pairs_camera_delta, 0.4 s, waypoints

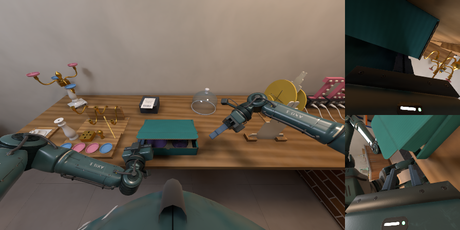R 164 84 468, -77 63 12, 29 18 94, 34. L -140 107 546, -4 -50 87, -99 15 5, 3. Base. Head 0 41. Camera 525, 0 -75 -66

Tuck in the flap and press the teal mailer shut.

R: position x=+3 y=-6 z=-22 rotation rx=-24.1 ry=+5.0 rz=+15.8 | L: position x=+0 y=+1 z=+2 rotation rx=-0.6 ry=+0.0 rz=+0.0 grip=+2 | base forward=+0 left=+0 turn_left=+0.0
